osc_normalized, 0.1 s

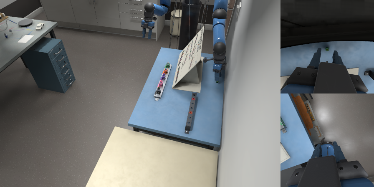R 399 -280 188, 24 -5 -97, -20 -98 0, 40. L 651 306 97, 4 17 -98, 97 -26 0, 41. Base. Camera 1853 162 1067, -66 -24 -71, -30 95 -4

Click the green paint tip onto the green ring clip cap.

[0.000, 0.000, 0.000, 0.000, 0.000, 0.000, 0.15, 0.000, 0.000, 0.000, 0.000, 0.000, 0.000, 0.14, 0.000, 0.000, 0.000]
